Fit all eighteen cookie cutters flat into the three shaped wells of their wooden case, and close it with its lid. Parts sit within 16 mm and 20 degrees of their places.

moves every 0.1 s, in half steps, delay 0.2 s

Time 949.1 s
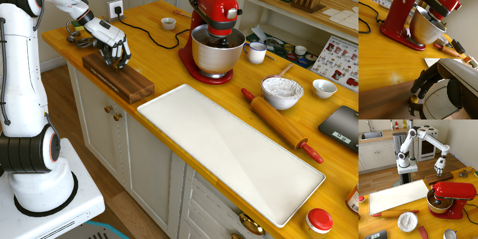C541 R443659520502600500600498492024t521544677i535590678m508589677r485560581l469559573e413560421

R500440496t500487500i499512500m500511500r500500503l500500504
R499442497r500500503l501500502
R501444498i500502500r500500503l501500502
R501450498r500500503l501500502
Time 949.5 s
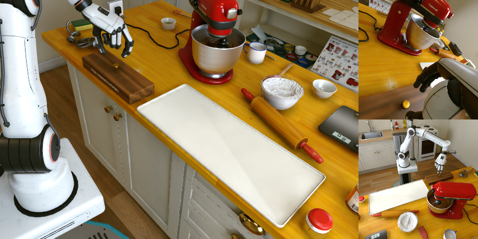C541 R443646520502600500600498492065t521523677i534610678m509610678r486557588l469557580e414558418

R501466498r500500503l500500502
R501482498l500499502
R501492498
hold
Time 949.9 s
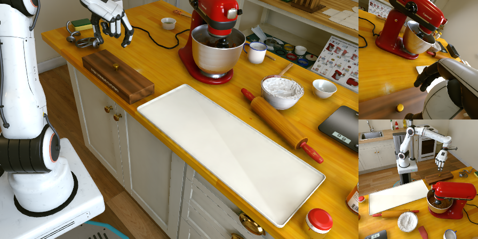C541 R443636520502600500600498492070t521520677i534612678m509612678r486557592l469556583e414558416

Rl501500500
hold
hold
hold
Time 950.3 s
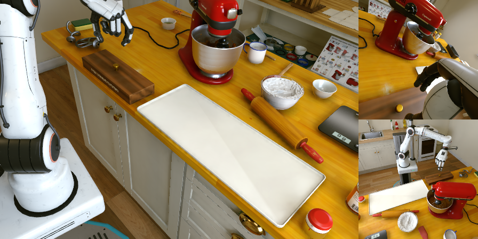C541 R443635520502600500600498492070t521520677i534612678m509612678r486557593l470556585e414558416

hold
hold
hold
hold
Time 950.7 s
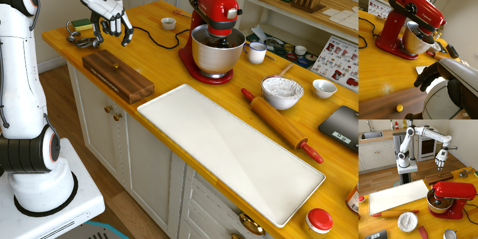C541 R443635520502600500600498492070t521520677i534612678m509612678r486557593l470556585e414558416

hold
hold
hold
hold
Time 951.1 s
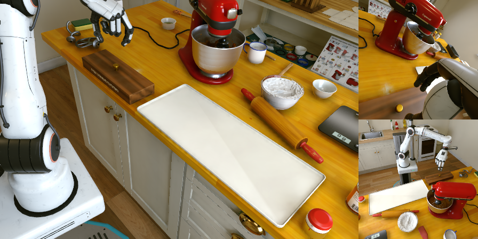C541 R443635520502600500600498492070t521520677i534612678m509612678r486557593l470556585e414558416

done
